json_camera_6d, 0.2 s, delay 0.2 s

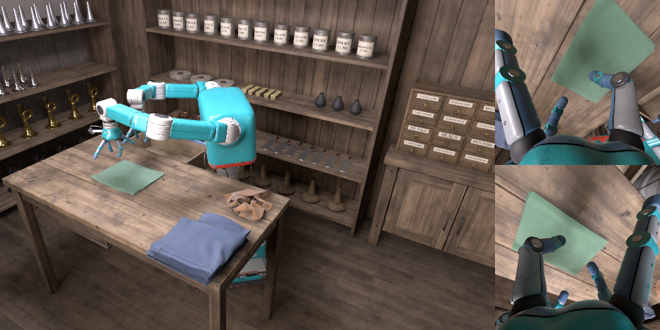R -520 -130 1781, -4 86 50, 76 35 -55, 50, tips 0 -32 123, 96 0 109, 0 32 123, -95 0 110. L -600 -58 1646, -3 87 50, -77 -34 55, 50, tips 0 31 123, 96 0 109, 0 -32 123, -96 0 108. Base. Camera 1774, 3 -86 -50
{"right": {"position": [-0.520, -0.130, 1.781], "rotation": [0.650, -0.362, 0.668, 0.759, 0.351, -0.548], "gripper": 0.050, "thumb": [0.000, -0.032, 0.123], "index": [0.096, 0.000, 0.109], "middle": [0.000, 0.032, 0.123], "ring": [-0.095, 0.000, 0.110]}, "left": {"position": [-0.600, -0.058, 1.646], "rotation": [-0.642, 0.366, -0.673, -0.766, -0.338, 0.547], "gripper": 0.050, "thumb": [0.000, 0.031, 0.123], "index": [0.096, 0.000, 0.109], "middle": [0.000, -0.032, 0.123], "ring": [-0.096, 0.000, 0.108]}, "base": [0.000, 0.000, 0.000]}

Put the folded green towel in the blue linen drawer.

{"right": {"position": [-0.525, -0.113, 1.789], "rotation": [0.657, -0.359, 0.663, 0.753, 0.354, -0.555], "gripper": 0.050, "thumb": [0.000, -0.032, 0.123], "index": [0.096, 0.000, 0.109], "middle": [0.000, 0.032, 0.123], "ring": [-0.096, 0.000, 0.109]}, "left": {"position": [-0.606, -0.042, 1.655], "rotation": [-0.642, 0.366, -0.674, -0.766, -0.338, 0.546], "gripper": 0.050, "thumb": [0.000, 0.031, 0.123], "index": [0.095, 0.000, 0.109], "middle": [0.000, -0.032, 0.123], "ring": [-0.096, 0.000, 0.108]}, "base": [0.000, 0.000, -0.001]}
